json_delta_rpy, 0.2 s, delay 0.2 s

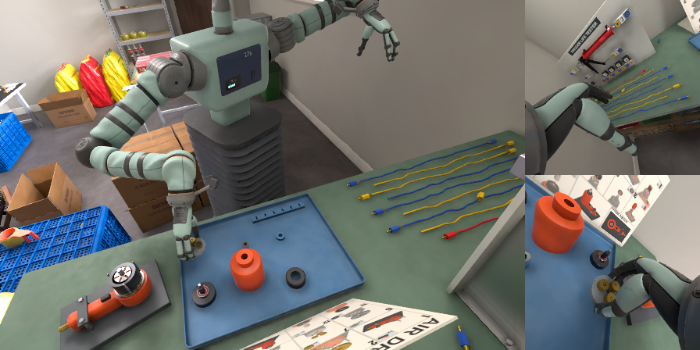R 400 -451 67, 1 0 -100, 68 -73 1, 49, tips 13 10 104, 20 72 106, 5 71 105. L 455 233 362, 0 0 -100, -100 0 0, 81, tips 13 10 103, 18 -89 104, 3 -90 105. Base. Camera 846 -544 609, -61 47 -64, 67 73 -10

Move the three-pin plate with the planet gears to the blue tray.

{"right": {"position": {"x": 0.0, "y": 0.7, "z": -10.8}, "grip": 0.43}}
